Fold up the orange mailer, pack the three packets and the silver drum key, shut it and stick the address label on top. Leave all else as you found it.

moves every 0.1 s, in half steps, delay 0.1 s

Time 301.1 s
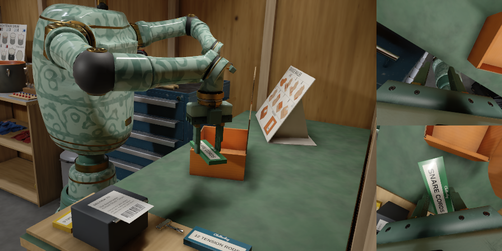C517 R519584466500600499596500527048e462526421 L525581584501600500483500401044e503504648

R525506608502532501500
R528508607500532500500
R531506607499534497500
R531508607501534498500
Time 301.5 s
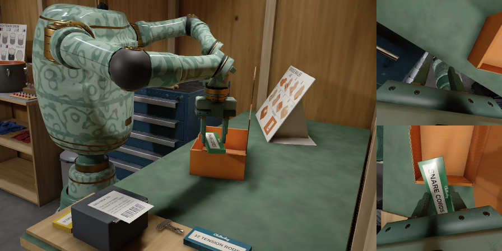C517 R525585489499600499600501503048e477526434 L525581584501600500483500401044e503504648

R531506607501532498500
R528506600501530498500
R519502564501520498500
hold
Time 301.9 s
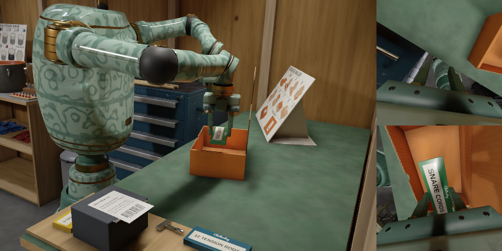C517 R530587508500600500598500483048e487525449 L525581584501600500483500401044e503504648

R500500500
hold
hold
hold
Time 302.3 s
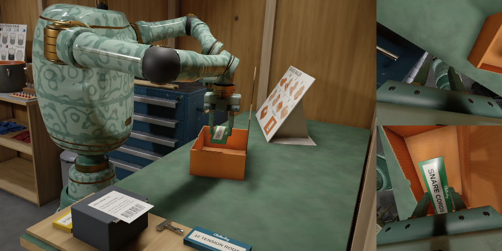C517 R530587508500600500598500482048e487526449 L525581584501600500483500401044e503504648

R499542502
R499584504
R498604506
R499598509
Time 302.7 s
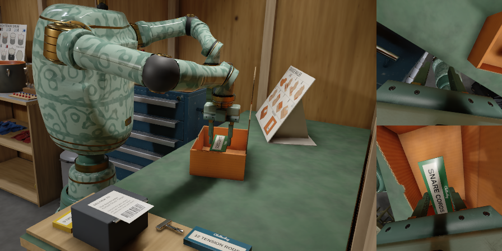C517 R530601509499600500598501482048e487534451 L525581584501600500483500401044e503504649

R498574506
R499546502499500497514
R498522499
hold
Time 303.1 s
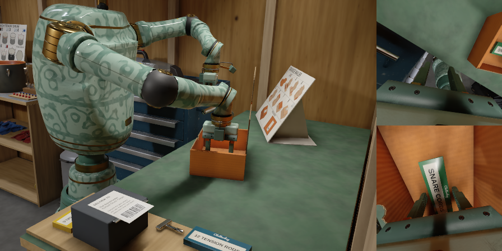C517 R530612510500600500598500482062e486541454 L525581584501600500483500401044e503504649

R500500500500500500500
hold
hold
hold
R497454501
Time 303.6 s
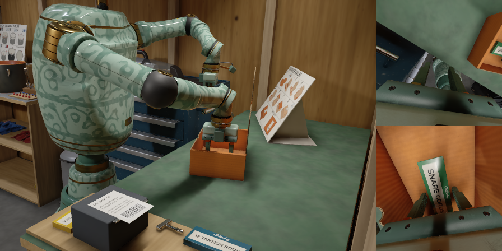C517 R530612510500600500598500482062e486541454 L525581584501600500483500401044e503504649

R497408501
R500386500
R495394497500498500500
R482414470502490501500
